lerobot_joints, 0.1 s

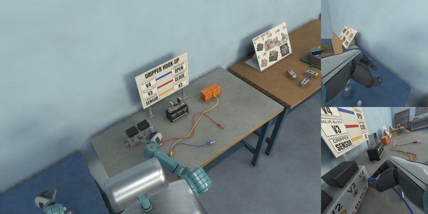R joints 30 12 -24 88 -37 -77 134, 629 -296 46, 83 -1 -56, -1 -100 0, 0, tips 15 36 124, 16 58 125, 7 44 64. L joints 19 43 6 133 17 -85 102, 521 372 230, 74 -35 -57, -43 -90 0, 15, tips 15 -26 124, 15 -68 125, 6 -43 74. Torso joints 318. Base. Camera -295 31 1301, 63 -29 -72, -54 -83 -14
{"right_j1.pos": 30.2, "right_j2.pos": 12.1, "right_j3.pos": -24.0, "right_j4.pos": 88.5, "right_j5.pos": -37.2, "right_j6.pos": -77.0, "right_j7.pos": 133.6, "right_grip.pos": 0, "right_thumb_x.pos": 14.9, "right_thumb_y.pos": 36.1, "right_thumb_z.pos": 123.8, "right_index_x.pos": 15.9, "right_index_y.pos": 57.5, "right_index_z.pos": 125.4, "right_middle_x.pos": 6.7, "right_middle_y.pos": 43.9, "right_middle_z.pos": 63.7, "left_j1.pos": 18.6, "left_j2.pos": 42.7, "left_j3.pos": 5.5, "left_j4.pos": 132.6, "left_j5.pos": 17.3, "left_j6.pos": -84.6, "left_j7.pos": 102.0, "left_grip.pos": 16, "left_thumb_x.pos": 15.5, "left_thumb_y.pos": -25.8, "left_thumb_z.pos": 124.0, "left_index_x.pos": 14.9, "left_index_y.pos": -68.4, "left_index_z.pos": 125.2, "left_middle_x.pos": 6.2, "left_middle_y.pos": -43.1, "left_middle_z.pos": 74.0, "t1.pos": 317.8, "forward.pos": 0.0, "left.pos": 0.0, "turn_left.pos": 0.0}

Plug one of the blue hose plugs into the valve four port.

{"right_j1.pos": 31.1, "right_j2.pos": 11.7, "right_j3.pos": -24.1, "right_j4.pos": 86.9, "right_j5.pos": -37.2, "right_j6.pos": -76.1, "right_j7.pos": 133.9, "right_grip.pos": 0, "right_thumb_x.pos": 19.7, "right_thumb_y.pos": 69.5, "right_thumb_z.pos": 107.1, "right_index_x.pos": 22.7, "right_index_y.pos": 24.1, "right_index_z.pos": 106.4, "right_middle_x.pos": 6.7, "right_middle_y.pos": 44.9, "right_middle_z.pos": 62.7, "left_j1.pos": 18.7, "left_j2.pos": 42.7, "left_j3.pos": 5.4, "left_j4.pos": 132.3, "left_j5.pos": 17.3, "left_j6.pos": -84.5, "left_j7.pos": 102.0, "left_grip.pos": 16, "left_thumb_x.pos": 16.1, "left_thumb_y.pos": -26.1, "left_thumb_z.pos": 124.0, "left_index_x.pos": 14.7, "left_index_y.pos": -67.8, "left_index_z.pos": 125.1, "left_middle_x.pos": 6.6, "left_middle_y.pos": -43.1, "left_middle_z.pos": 73.8, "t1.pos": 317.8, "forward.pos": 0.2, "left.pos": -0.1, "turn_left.pos": 0.0}
